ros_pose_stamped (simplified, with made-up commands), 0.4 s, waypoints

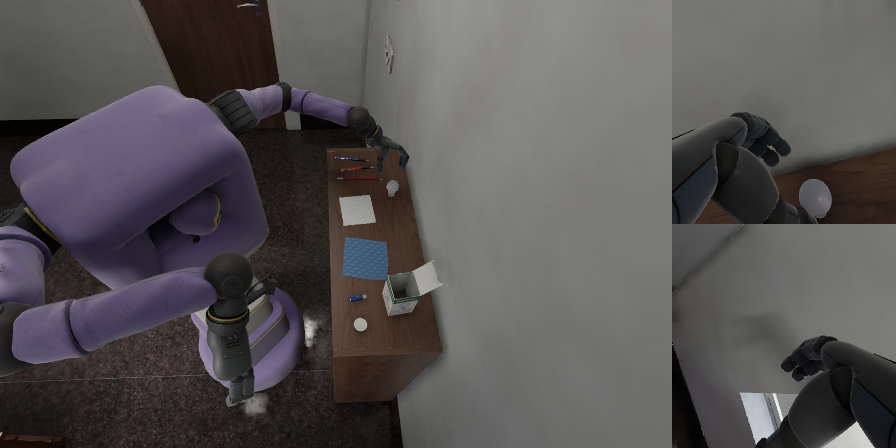R 493 -121 1372, -26 -34 -91, 89 -45 -9, 83, tips 17 -11 104, 26 92 107, 7 92 107. L 308 624 1175, 33 -20 -92, -50 -87 1, 59, tips 17 -2 106, 26 -77 107, 7 -77 107. Camera 714 -84 2015, -38 41 -83, 73 68 0
right_pose: {position: {x: 0.4935, y: -0.1213, z: 1.3722}, orientation: {x: 0.826, y: 0.520, z: -0.204, w: 0.076}}
right_gripper: {position: 0.0826}
right_thumb: {thumb_x: 0.0168, thumb_y: -0.0108, thumb_z: 0.1042}
right_index: {index_x: 0.0263, index_y: 0.0919, index_z: 0.1065}
right_middle: {middle_x: 0.0072, middle_y: 0.0919, middle_z: 0.1065}
left_pose: {position: {x: 0.3079, y: 0.6240, z: 1.1746}, orientation: {x: 0.948, y: -0.252, z: 0.186, w: 0.054}}
left_gripper: {position: 0.0593}
left_thumb: {thumb_x: 0.0168, thumb_y: -0.0025, thumb_z: 0.1057}
left_index: {index_x: 0.0263, index_y: -0.0774, index_z: 0.1068}
left_middle: {middle_x: 0.0072, middle_y: -0.0774, middle_z: 0.1068}

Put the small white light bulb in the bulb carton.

right_pose: {position: {x: 0.4932, y: -0.1215, z: 1.3723}, orientation: {x: 0.826, y: 0.520, z: -0.204, w: 0.075}}
right_thumb: {thumb_x: 0.0172, thumb_y: -0.0115, thumb_z: 0.1037}
right_index: {index_x: 0.0263, index_y: 0.0921, index_z: 0.1065}
right_middle: {middle_x: 0.0072, middle_y: 0.0921, middle_z: 0.1065}
left_pose: {position: {x: 0.3036, y: 0.6293, z: 1.1621}, orientation: {x: 0.950, y: -0.253, z: 0.175, w: 0.050}}
left_gripper: {position: 0.0595}
left_thumb: {thumb_x: 0.0171, thumb_y: -0.0023, thumb_z: 0.1058}
left_index: {index_x: 0.0263, index_y: -0.0776, index_z: 0.1068}
left_middle: {middle_x: 0.0072, middle_y: -0.0776, middle_z: 0.1068}
